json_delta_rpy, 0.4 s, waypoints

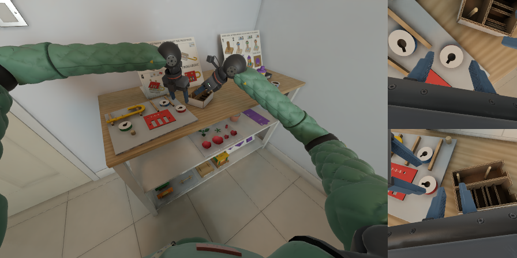R 748 -81 100, 42 61 -67, 83 -56 1, 26. L 721 15 76, 19 -11 -98, -51 -86 0, 66. Base. Camera 144 -8 412, 72 -6 -69, -8 -100 0

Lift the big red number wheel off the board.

{"right": {"position": {"x": 0.4, "y": 0.1, "z": -0.3}}, "left": {"position": {"x": 0.5, "y": -2.7, "z": -50.2}}, "base": {"forward": -0.1, "left": 0.1, "turn_left": 0.0}}
